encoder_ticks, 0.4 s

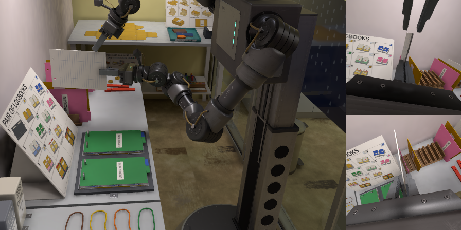R joints 126 3 -119 104 -70 -4 21, 595 -93 1186, 55 -14 -82, -25 -97 0, 20. L joints 26 -6 -68 101 60 -34 -14, 577 -81 1093, 97 -25 -1, -25 -96 -7, 2. Torso joints 826. Base. Camera 613 1293 1616, -20 -87 -46, -98 20 5
3479,2087,699,3231,1250,2006,2291,20,2349,1984,1279,3200,2727,1662,1887,2,826,0,0,2048

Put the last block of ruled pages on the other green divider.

3498,2143,691,3283,1257,1996,2277,20,2326,2049,1256,3299,2794,1631,1649,0,825,0,0,2048
